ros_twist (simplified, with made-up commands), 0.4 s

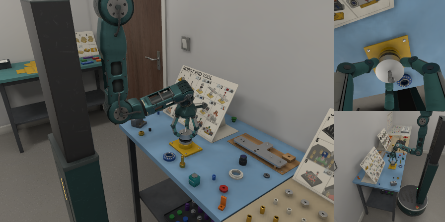R 370 6 930, 0 -1 -100, -72 -70 1, 52, tips 0 -33 152, 30 17 152, -30 18 152. Base. Camera -245 -792 1529, 49 76 -44, 84 -55 -2

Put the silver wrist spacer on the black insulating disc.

twist: {linear: {x: 0.000, y: 0.000, z: -0.012}, angular: {x: 0.00, y: 0.00, z: 0.00}}
gripper: {position: 0.038}
thumb: {thumb_x: 0.000, thumb_y: -0.035, thumb_z: 0.012}
index: {index_x: 0.047, index_y: 0.018, index_z: 0.018}
middle: {middle_x: -0.046, middle_y: 0.029, middle_z: 0.021}
cmd_vel: {linear: {x: 0.000, y: 0.000}, angular: {z: 0.000}}
